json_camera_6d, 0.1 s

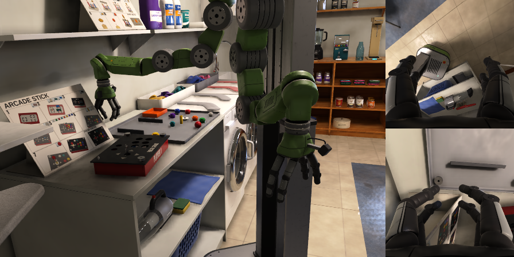R -404 -54 1537, 7 96 27, 95 2 -30, 36, tips 19 -26 146, 18 26 147, -18 25 146, -18 -26 147. L 265 150 840, 5 96 29, -81 21 -55, 126, tips 18 74 147, 18 -74 147, -18 -74 147, -18 74 147. Base. Camera 477, -5 -96 -29
{"right": {"position": [-0.404, -0.054, 1.537], "rotation": [0.292, -0.283, 0.914, 0.954, 0.019, -0.299], "gripper": 0.036, "thumb": [0.019, -0.026, 0.146], "index": [0.018, 0.026, 0.147], "middle": [-0.018, 0.025, 0.146], "ring": [-0.018, -0.026, 0.147]}, "left": {"position": [0.265, 0.150, 0.840], "rotation": [0.583, 0.212, -0.785, -0.811, 0.207, -0.547], "gripper": 0.126, "thumb": [0.018, 0.074, 0.147], "index": [0.018, -0.074, 0.147], "middle": [-0.018, -0.074, 0.147], "ring": [-0.018, 0.074, 0.147]}, "base": [0.000, 0.000, 0.000]}

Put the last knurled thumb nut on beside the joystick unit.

{"right": {"position": [-0.429, -0.049, 1.566], "rotation": [0.157, -0.288, 0.945, 0.986, -0.007, -0.166], "gripper": 0.037, "thumb": [0.019, -0.027, 0.147], "index": [0.018, 0.026, 0.147], "middle": [-0.018, 0.025, 0.146], "ring": [-0.018, -0.026, 0.147]}, "left": {"position": [0.265, 0.150, 0.840], "rotation": [0.583, 0.212, -0.784, -0.811, 0.207, -0.547], "gripper": 0.126, "thumb": [0.018, 0.074, 0.147], "index": [0.018, -0.074, 0.147], "middle": [-0.018, -0.074, 0.147], "ring": [-0.018, 0.074, 0.147]}, "base": [0.000, 0.000, 0.000]}
